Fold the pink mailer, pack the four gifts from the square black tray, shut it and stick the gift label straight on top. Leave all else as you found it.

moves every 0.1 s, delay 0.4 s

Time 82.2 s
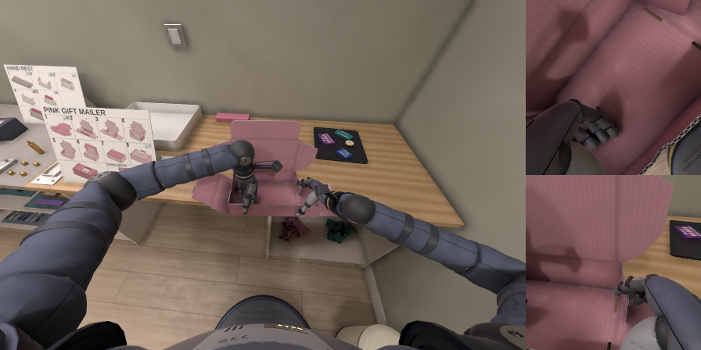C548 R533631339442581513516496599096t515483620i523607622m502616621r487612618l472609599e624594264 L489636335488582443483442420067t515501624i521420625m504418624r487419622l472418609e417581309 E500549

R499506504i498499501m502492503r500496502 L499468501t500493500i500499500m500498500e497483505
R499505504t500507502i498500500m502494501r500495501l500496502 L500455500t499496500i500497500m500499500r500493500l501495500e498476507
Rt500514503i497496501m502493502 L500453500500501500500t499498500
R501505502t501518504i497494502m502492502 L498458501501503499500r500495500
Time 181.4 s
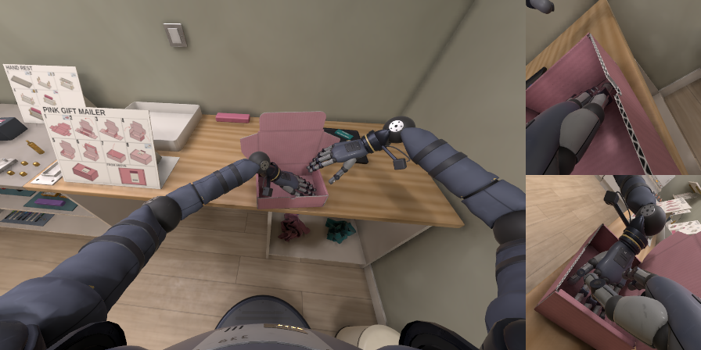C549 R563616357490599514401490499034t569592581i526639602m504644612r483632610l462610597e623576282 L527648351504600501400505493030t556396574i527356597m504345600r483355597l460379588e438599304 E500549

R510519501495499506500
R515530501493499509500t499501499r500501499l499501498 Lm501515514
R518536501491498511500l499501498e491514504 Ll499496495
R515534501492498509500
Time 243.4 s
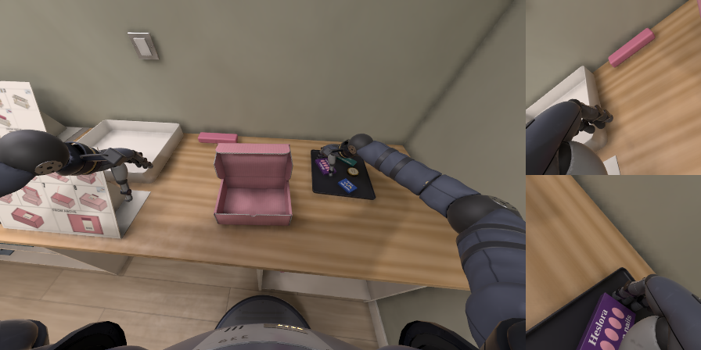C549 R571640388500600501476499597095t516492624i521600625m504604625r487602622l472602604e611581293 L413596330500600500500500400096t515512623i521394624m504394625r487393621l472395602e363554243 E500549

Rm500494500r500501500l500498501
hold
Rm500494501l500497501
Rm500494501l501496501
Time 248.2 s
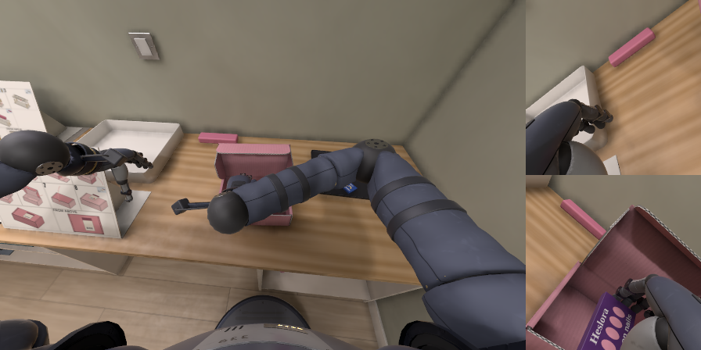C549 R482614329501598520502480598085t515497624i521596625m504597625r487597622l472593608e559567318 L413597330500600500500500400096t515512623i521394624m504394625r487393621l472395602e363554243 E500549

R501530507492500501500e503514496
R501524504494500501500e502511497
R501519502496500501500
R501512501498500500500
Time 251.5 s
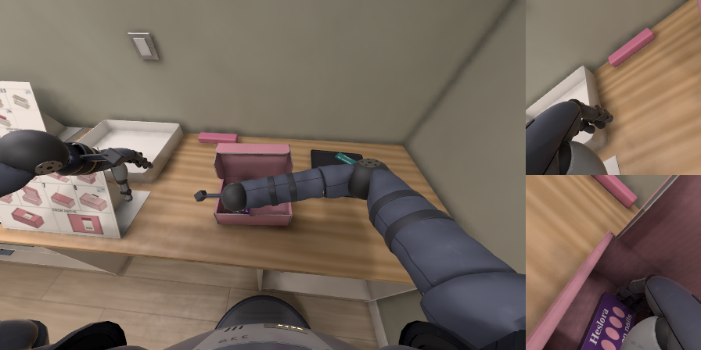C549 R481640339500600501502499600085t515496624i521596625m504597625r487597622l472593608e561577315 L413596330500600500500500400096t515512623i521394624m504394625r487393621l472395602e363554243 E500549

Rt500499500i500501500m500501500r500501500
Rt500498500i500502500m500502500r500502500l500502499
Rt500498500i500503500m500504500r500504500l500503499
Rt500497500i500504500m500505500r500505500l500504498
Rt500496500i500504500m500507501l500508496
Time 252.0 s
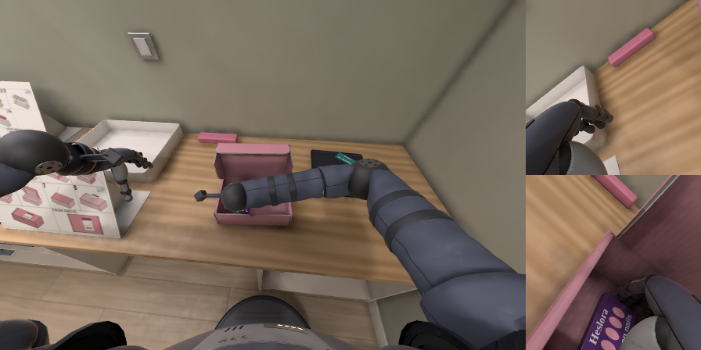C549 R481640339500600501502499600087t515495624i521597625m504597624r487597622l472593608e561577315 L413596330500600500500500400096t515512623i521394624m504394625r487393621l472395602e363554243 E500549

Ri500503500m500508501r501502500
Rt500499500m500507501
Rt500501501
hold
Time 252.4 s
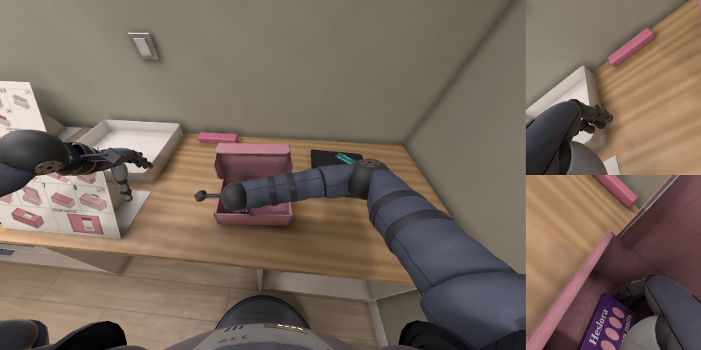C549 R481640339500600501502499600096t515490624i521602625m504600624r487603622l473596607e561577315 L413596330500600500500500400096t515512623i521394624m504394625r487393621l472395602e363554243 E500549

Rm500503500
hold
R501500500
R501495500500500500500
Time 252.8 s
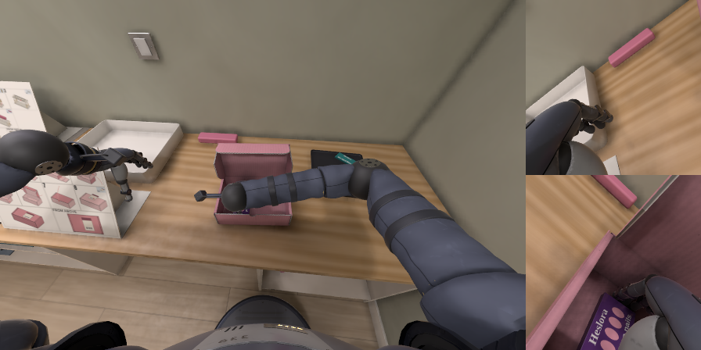C549 R481640339500600501502499600096t515491624i521602625m504604625r488603622l473600605e561577315 L413596330500600500500500400096t515512623i521394624m504394625r487393621l472395602e363554243 E500549

R500483499502500500500
R500470496505500500500m500498500
R501460489510500500500m500497500e500480505
R503453482515500500500e496478505
R505454473512500500500e496481504
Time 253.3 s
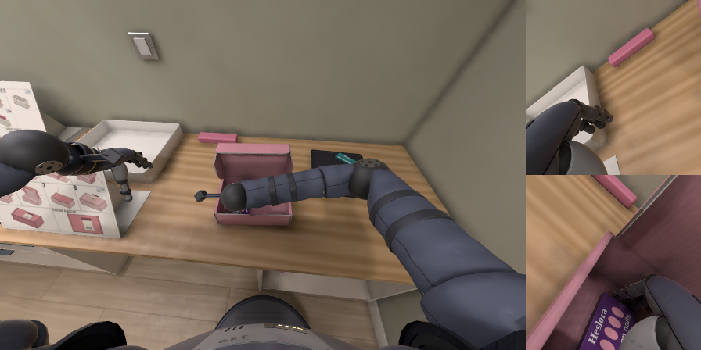C549 R482638339500600502502498600096t515490624i521602626m504607625r488603622l473600604e561576315 L413596330500600500500500400096t515512623i521394624m504394625r487393621l472395602e363554242 E500549

R508461467e497484503
R512471463499500499500e500485503
R518481462495499499500e504489501
R536492472490497500500e534496497
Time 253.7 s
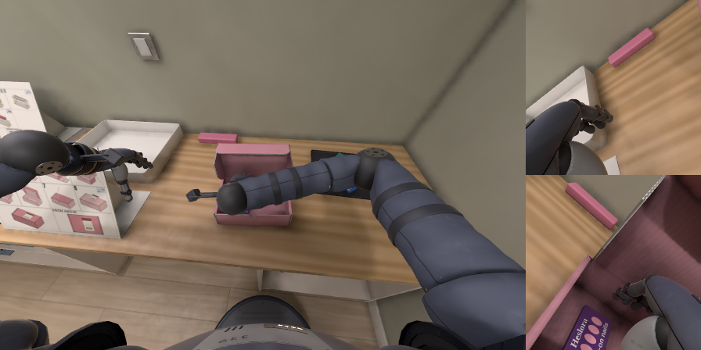C549 R482621334500598518502482598096t515491624i521602626m504604625r488603622l472600604e561568318 L413597330500600500500500400096t515512623i521394624m504394625r487393621l472395602e363554242 E500549

R557499486486495500500e567497489
R569503498485494500500e589495478
R572504504485494500500e594492465
R570503508486494501500e590493451
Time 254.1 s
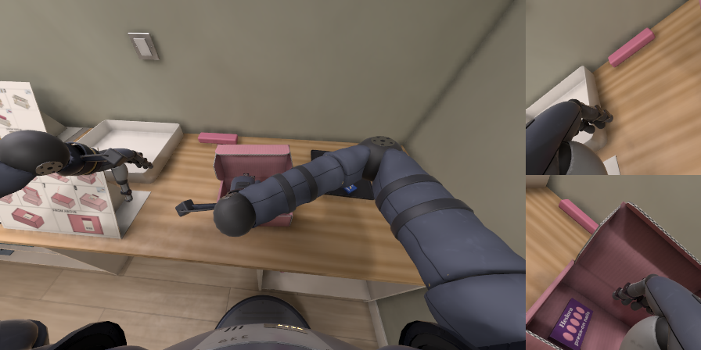C549 R489609319499599516501484599096t515491624i521602626m504604625r488603622l472601604e567564318 L413597330500600500500500400096t515512623i521394624m504394625r487393621l472395602e363554243 E500549

R568502511487495501500e581491442
R567502516490496500500e566491440
R566502521493498500500e550492443
R562500529497501500500e534493453
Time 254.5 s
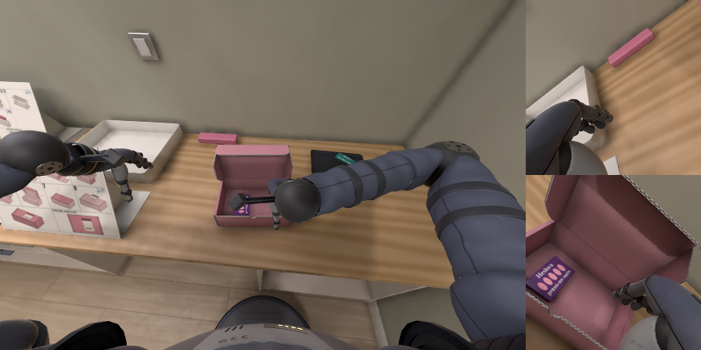C549 R517611317499600495492505600096t515491624i521602626m504604625r488603622l472601604e605561303 L413596330500600500500500400096t515512623i521394624m504394625r487393621l472395602e362553242 E500549

R556498537500505499500e523493466
R550497545502511498500
R544495551503515498500
R538495556504517498500
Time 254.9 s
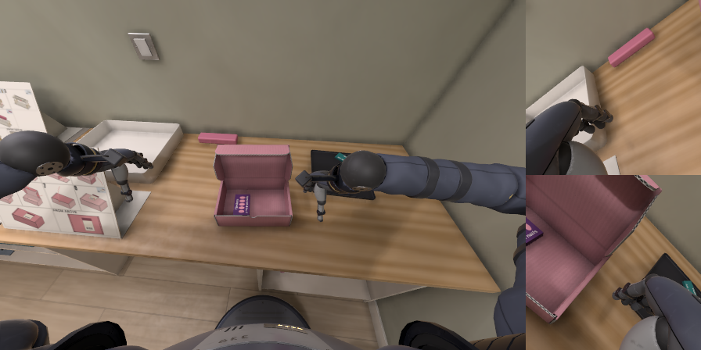C549 R546612325498598481488518597096t515491624i521602626m504604625r488603622l472601604e628558280 L413597330500600500500500400096t515512623i521394624m504394625r487393621l472395602e363554242 E500549

R534495558504519497500
R530495558504521497500e485498524
R526494558505522497500e481497528
R523495554505521497500e479499528
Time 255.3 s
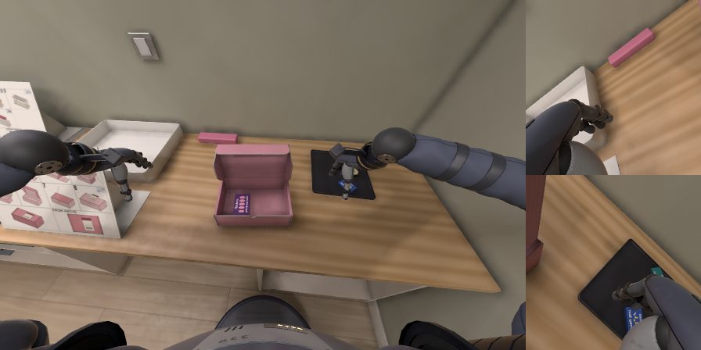C549 R567609345497599484504516599096t515491624i521602626m504604625r488603622l472601604e629556277 L413596330500600500500500400096t515512623i521394624m504394625r487393621l472395602e363554243 E500549

R521497549504519497500e478499527
R519498541504516497500e480500522
R518502534504514498500e481504520
R517512529503512498500e482507517
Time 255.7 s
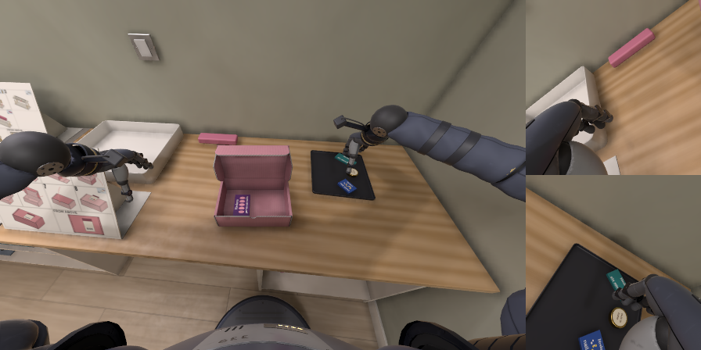C549 R579608370497600491534510593096t515491624i521602626m504604625r488603622l472601604e622556288 L413597330500600500500500400096t515512623i521394624m504394625r487393621l472395602e363554242 E500549

R516522526503511498500e482509516
R514530523503510498500
R512535521503509498500
R510534518502508499500
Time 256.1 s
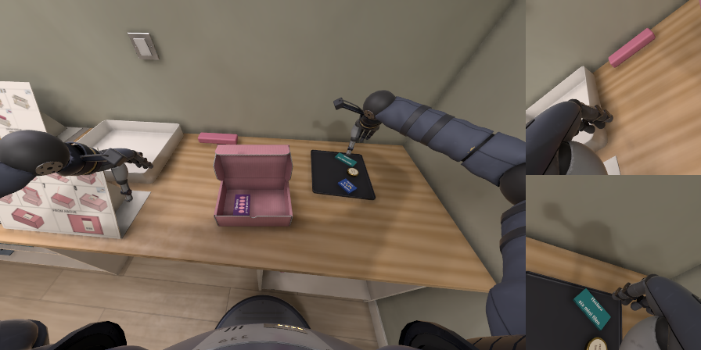C549 R588608387497600496555505584096t515491624i521602626m504604625r488603622l472601604e614557297 L413597330500600500500500400096t515512623i521394624m504394625r487393621l472395602e363554242 E500549

R508529514502507499500
R504517508
R501506503501502499500
hold
